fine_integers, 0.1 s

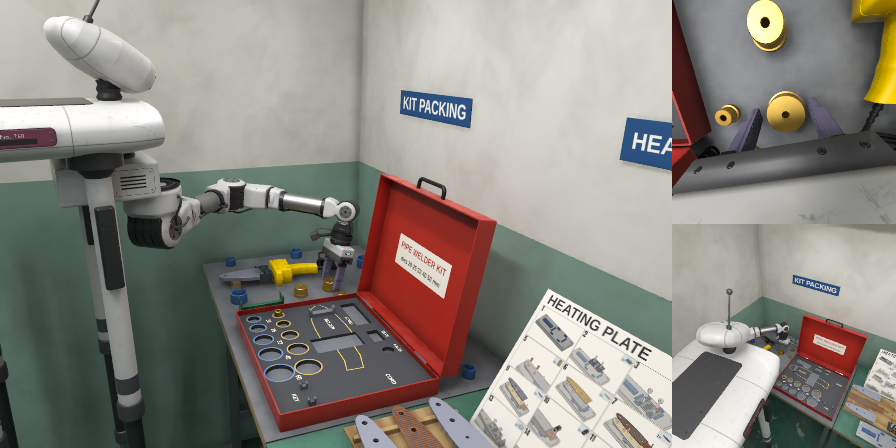R 740 9 28, -25 1 -97, 4 100 0, 64. Base. Camera -6 -1250 676, 49 82 -30, 86 -51 1
73990,856,2819,-629,-28898,-80,6369,0,0,0

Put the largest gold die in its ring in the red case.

74000,853,2802,-631,-28902,-87,2369,-19,-24,-2
